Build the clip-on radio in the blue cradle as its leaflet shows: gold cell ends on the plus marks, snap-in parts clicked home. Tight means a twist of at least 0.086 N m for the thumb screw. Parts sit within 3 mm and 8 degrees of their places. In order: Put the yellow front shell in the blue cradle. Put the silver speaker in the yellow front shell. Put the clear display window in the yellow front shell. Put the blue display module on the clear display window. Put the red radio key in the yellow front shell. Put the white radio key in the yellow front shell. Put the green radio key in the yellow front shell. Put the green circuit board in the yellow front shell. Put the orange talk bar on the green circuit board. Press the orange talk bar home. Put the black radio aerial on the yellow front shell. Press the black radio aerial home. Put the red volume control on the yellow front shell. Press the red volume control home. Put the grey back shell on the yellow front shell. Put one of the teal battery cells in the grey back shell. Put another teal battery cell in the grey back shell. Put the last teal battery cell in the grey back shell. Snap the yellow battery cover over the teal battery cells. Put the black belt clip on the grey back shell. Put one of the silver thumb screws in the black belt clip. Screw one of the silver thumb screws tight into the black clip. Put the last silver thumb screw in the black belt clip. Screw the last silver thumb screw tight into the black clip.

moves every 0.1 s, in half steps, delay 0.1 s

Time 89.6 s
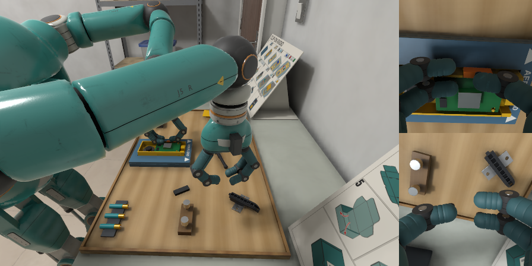C533 R514583328499600500596501529015t500483629i512516630m488516630e455529283 L476602391502600500600498497015t500516627i512483631m488485630e466517460

L494490500m500493505
L498478501t500509507
L500470500m500500498
L500472500t500500498m500503496
L500480500t500495494m500504496e496480499
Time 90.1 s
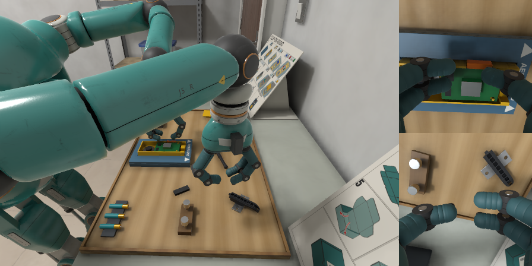C533 R514583328499600500596501529015t500483629i512516630m488516630e455529283 L475596391501600501600499497027t500525637i512483631m488479634e465515461

L500490500t500494494e498488499
Lt500496496
Lt500498498
hold
R499502502 Lt500498499i500501500m500502500
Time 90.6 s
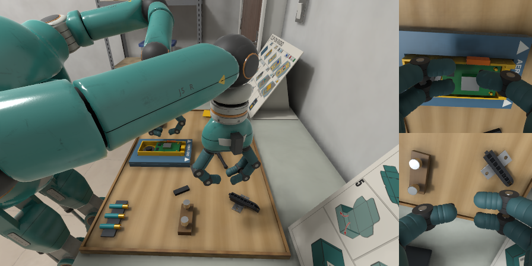C533 R514583328499600500596501529015t500483629i512516630m488516630e455529283 L475594391500600501600500497020t500519630i512483631m488482631e465512461

R500502508 L503498505500506500500t500499499m500502499
R500502521 L511494512500514500500t500499500m500501500
R504502551 L531484530500534500500t500499499i500501499m500501499
R506506581 L549474545500556500500t500501500i500501500m500500501
R505518604e530504569 L566466561499574502500t500499500m500501500
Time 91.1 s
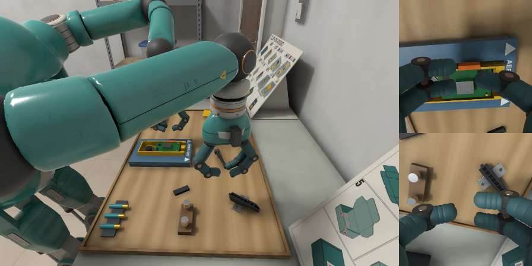C533 R515583333499600500596501528015t500483629i512516630m488516630e456529286 L478592394501600501599500484017t500518629i512484631m488484630e464512464

R505530612 L572464569500582500500
R505546618 L576466570500588500500
R507558619 L578474570500590500500e487500530
R506558608 L578484570500590500500e489502524
R506550595 L577490572500590500500
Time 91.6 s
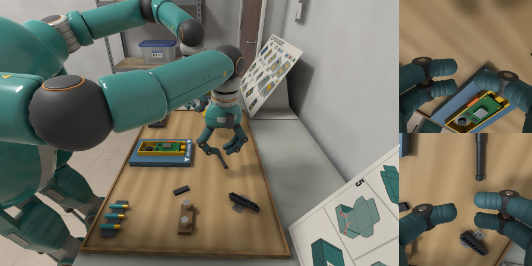C533 R516594366499600500596501529015t500483629i512516630m488516630e464534309 L500583414500600501555500416015t500517629i512484631m488484631e459511474

R503534568 L576496570500590500500
R502522538 L575502572501588498500
R502508515 L573500565501584498500
L564502558501576498500
L545502540501554498500
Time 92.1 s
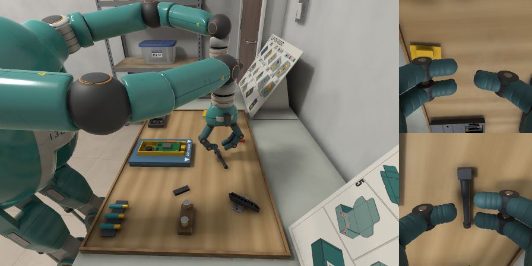C533 R516600379499600500596501529015t500483629i512516630m488516630e465538325 L520582434500600501479501402015t500517629i512484631m488484631e459516477

L524500524501532498500
L512500510500514500500
R500502500500502500500
R500502500
hold
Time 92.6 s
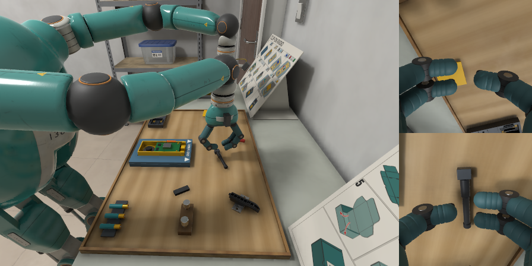C533 R516600379499600500596501528015t500483629i512516630m488516630e465538325 L525582438500600501459501409015t500517629i512484631m488484631e460518475

hold
R501506498
R501514498
R500522500 L500500500
R500526500500498500500
R500524500
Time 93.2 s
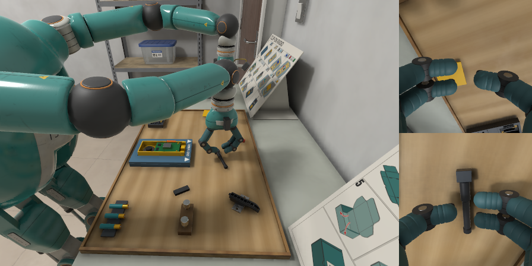C533 R516604379499600500596501528015t500483629i512516630m488516630e465539325 L525582438500600501459501409015t500517629i512484631m488484631e460518475

R500522500
R500520500
R500514500
R500508500
hold
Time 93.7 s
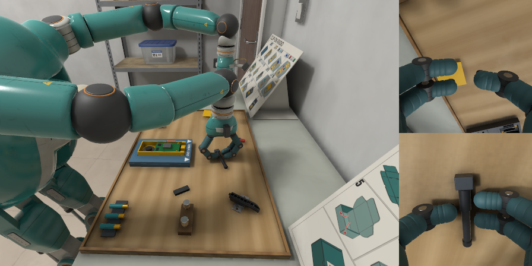C533 R516608379499600500596501529015t500483629i512516630m488516630e464542326 L525582438500600501459501409015t500517629i512484631m488484631e460518475

hold
hold
Rt500504500i500495500m500495500
hold
Rt500504500i500495500
Rt500503500i500495500m500495500
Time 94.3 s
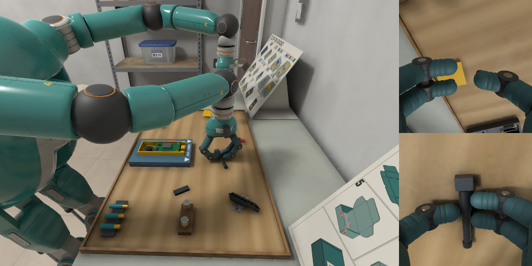C533 R516609379499600500596501529010t500486629i512513630m488513630e464542326 L525582438500600501459501409015t500517629i512484631m488484631e460518475

Rt500503500i500495500m500495500
Rt500499500i500499500m500500501
Rt500502498i500498498m500498498
hold
Rt500504498i500497498m500497498
Ri500497499
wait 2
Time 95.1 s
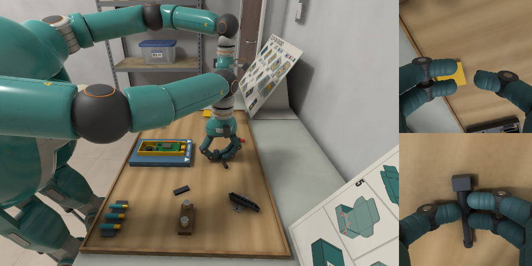C533 R516609379499600500596501529005t500487629i512510631m488510630e464542326 L524582438500600501459501409015t500517629i512484631m488484631e460518475

R500498500
R500492500
R498482501500496500500
R493472504499486502500
R481466509498466506500e504474499
R467462513496446507500e504472501
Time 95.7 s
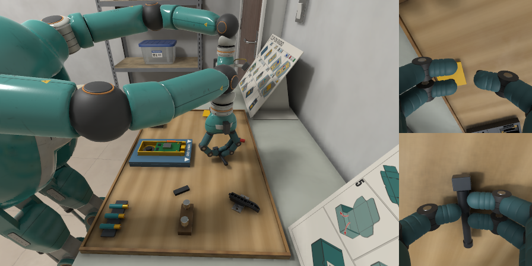C533 R516605379499600500594501533005t500487629i512510631m488509630e464541325 L525582438500600501459501409015t500517629i512484631m488484631e460518475

R457468519493428508500e500480506
R450476523491416510500e501484513
R446490522489412509500e500490515
R448496522490414507500e500492515
R455498520490424505500
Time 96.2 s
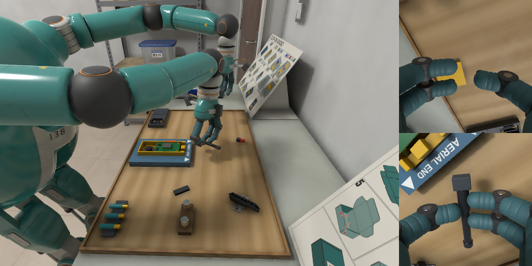C533 R504598383494599490553511584005t500487629i512510631m488509630e465536327 L524583438500600501459501409015t500517629i512484631m488484631e460518475

R460504516489438503500
R474502511493460502500
R486502504498480501500
R496502501
R500500500500498500500
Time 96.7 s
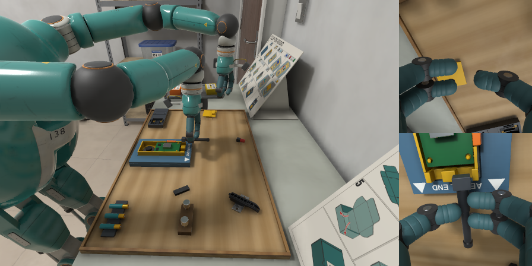C533 R495598387498598482507519598005t500487629i512510631m488509630e465535329 L524582438500600501459501409015t500517629i512484631m488484631e460518475

hold
R500500500
hold
R500506500
R501510498501500502500
R500510500
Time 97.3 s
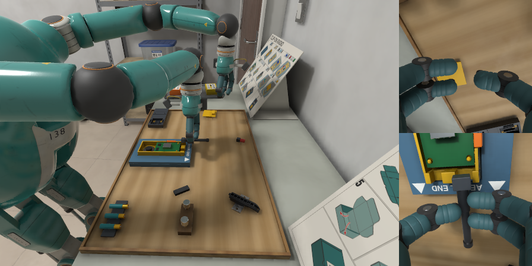C533 R495599387498598482506518598005t500487629i512510631m488509630e465535329 L525582438500600501459501409015t500517629i512484631m488484631e460518475

R500508500
hold
hold
R499500502
hold
R501502502
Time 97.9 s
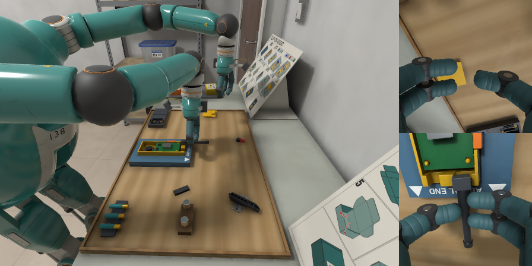C533 R495600387497598482506518598005t500487629i512510631m488509630e465536329 L525582438500600501459501409015t500517629i512484631m488484631e460518475

hold
R500502500511500499500
R499504498521502500500
R500508494525502499500
R499512496523500498500t500505498i500496498
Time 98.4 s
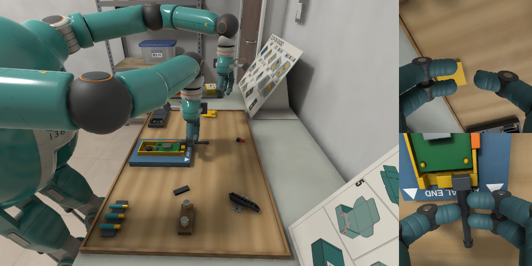C533 R495601387497600492507508599005t500487629i512510631m488509630e465537325 L525582438500600501459501409015t500517629i512484631m488484631e460518475

R501510498515500500500
R500506500
R500502500502500501500
Rt500506496i500494497m500496498
hold
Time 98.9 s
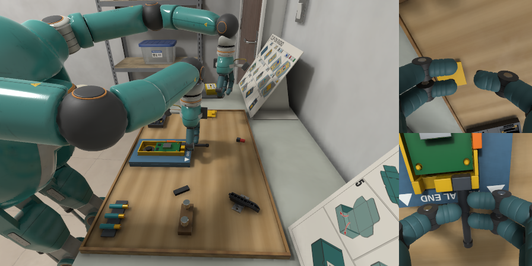C533 R495603387498600501507499600005t500488630i512510631m488509630e464540318 L525582438500600501459501409015t500517629i512484631m488484631e460518475

hold
Rt500503498i500497498m500498499
Rt500500501i500499500m500500501
Rt500498500i500502500m500502500
Rt500497500i500503500m500503500
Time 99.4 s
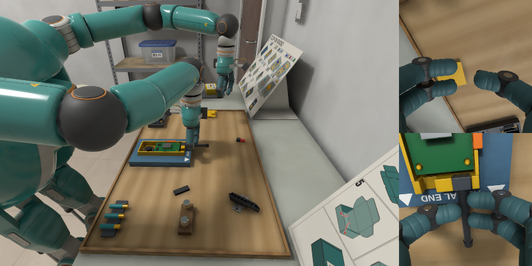C533 R495603387498600501507499600005t500487630i512510631m488509631e464540318 L525582438500600501459501409015t500517629i512484631m488484631e460518475

Rt500496500i500505500m500505500
Ri500505500m500505500
Rt500498500
hold
hold
hold
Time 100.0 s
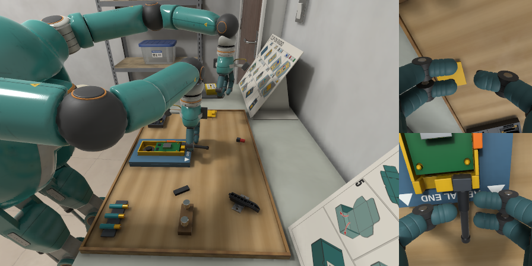C533 R495603387498600501507499600016t500483630i512516631m488516631e464540318 L525582438500600501459501409015t500517629i512484631m488484631e460518475

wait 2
R500496500
R500490500
R499486502
R499486502
R490486505498500499500
R475484514499500498500
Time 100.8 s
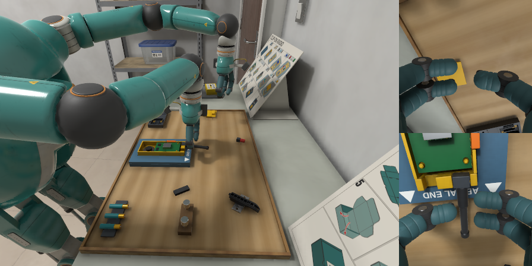C533 R495601387498600501507499600016t500483630i512516631m488516631e464539318 L525582438500600501459501409015t500517629i512484631m488484631e460518475

R467486520499500498500e503486505
R473494515
R483500510
hold
hold
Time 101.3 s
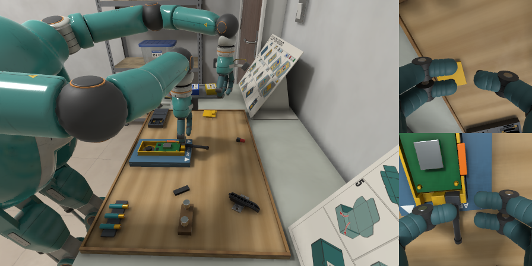C533 R489598391499600500507500600016t500483630i512516631m488516631e465537319 L524582438500600501459501409015t500517629i512484631m488484631e460518475

R500500500
hold
R500502500
R500508500
R500514500
R500512500
R502510501
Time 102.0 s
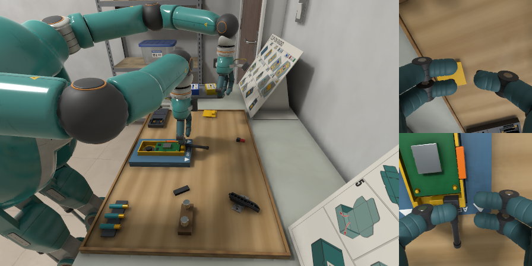C533 R488600391499600500507500600016t500483630i512516631m488516631e465538319 L525582438500600501459501409015t500517629i512484631m488484631e460518475

R502510501
R500514500
R500518500
R500524500
R499530502
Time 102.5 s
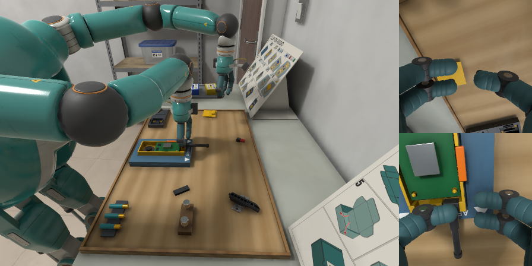C533 R489602391499600500507500600015t500484628i512516631m488516631e465539319 L524582438500600501459501409015t500517629i512484631m488484631e460518475

R499532502t500498504
R499530504t500498506
Rt500497508
R501528504t500496509
Rt500496510
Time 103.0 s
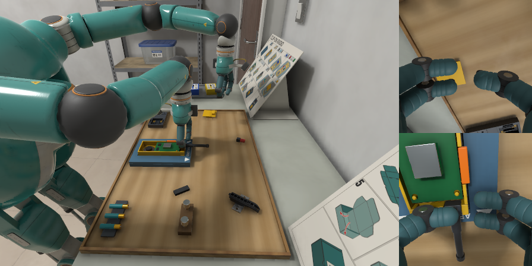C533 R488603390500600499507501600014t500485624i512516631m488516631e464540320 L524582438500600501459501409015t500517629i512484631m488484631e460518475

Rt500495511
R501524504t500495512
R499514504t500494512
R499504504t500494511
R499496502t500493510
R500484500
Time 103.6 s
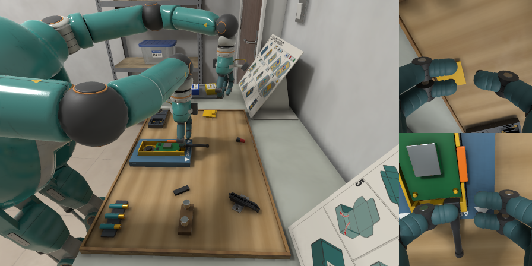C533 R489602391499600499507501600015t500484630i512516631m488516631e465539320 L524583438500600501459501409015t500517629i512484631m488484631e460518475

R501474498t500494505 L500498500
R501468498
R500472500t500503495
R498486501t500505493
hold
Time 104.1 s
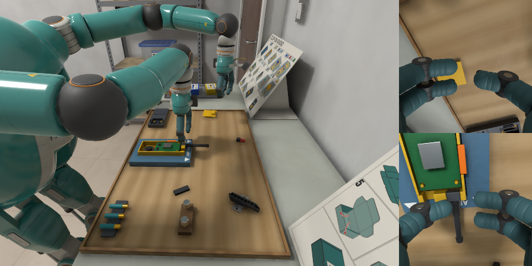C533 R489596391499600500507500600021t500478637i512516631m488516631e465536319 L524582438500600501459501409015t500517629i512484631m488484631e460518475

R500500500t500502496
hold
hold
R498498493500504500500t500492500i500508500m500509500 L502502492
R496494484500510500500t500485501i500515500m500515500 L506504479
R489484459500526500500 L516514451
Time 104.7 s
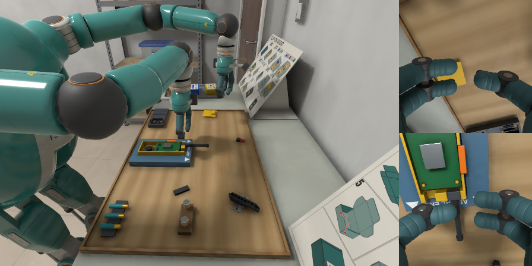C533 R488594390499600500508500600018t500482629i512517631m488517631e465536319 L525582438500600501459501409015t500517629i512484631m488484631e460518475

R482474434500542500500e492482433 L527528422
R476466412500556500500 L532548397
R472462396499566502500 L535558387
R470466389499572502500t500500499 L533562393
R469472391499574502500 L530550409
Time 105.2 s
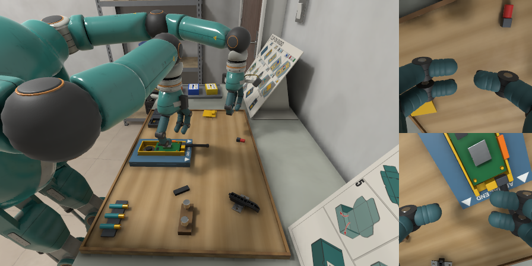C533 R483587371500600500548500588045t500468630i512531631m488530631e462532299 L532591416500600501459501409015t500517629i512484631m488484631e468525453

R467484391499574502500 L519534441501500498500
R468494389499572502500e440482399 L511518470
R469498391500572500500
R470500396499572502500 L501502498
R475502407499562502500
